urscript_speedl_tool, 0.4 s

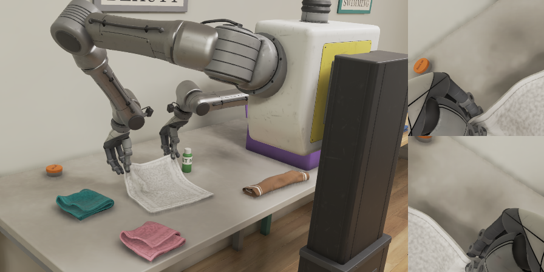R -74 579 1533, 18 94 -29, -66 34 67, 0, tips 18 48 133, 26 61 136, 7 60 136, -11 53 131. L -215 580 1391, 29 94 -19, 66 -34 -67, 0, tips 18 -47 133, 26 -60 136, 6 -60 135, -11 -55 131. Base. Camera 667, 2 31 95, 100 -7 0

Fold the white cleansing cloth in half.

speedl(in_tool([-0.002, -0.087, 0.009, -0.34, -0.01, -0.02]), a=5) # right
rq_move(255) # right
set_thumb([0.000, 0.000, 0.000]) # right
set_index([0.000, 0.000, 0.000]) # right
set_middle([0.000, 0.000, 0.000]) # right
set_ring([0.000, 0.000, 0.000]) # right
speedl(in_tool([-0.001, 0.085, 0.009, 0.36, 0.00, 0.03]), a=5) # left
rq_move(255) # left
set_thumb([-0.002, 0.000, 0.000]) # left
set_index([0.000, 0.000, 0.000]) # left
set_middle([0.000, 0.000, 0.000]) # left
set_ring([0.000, 0.000, 0.000]) # left
set_base([0.000, 0.000, 0.000])
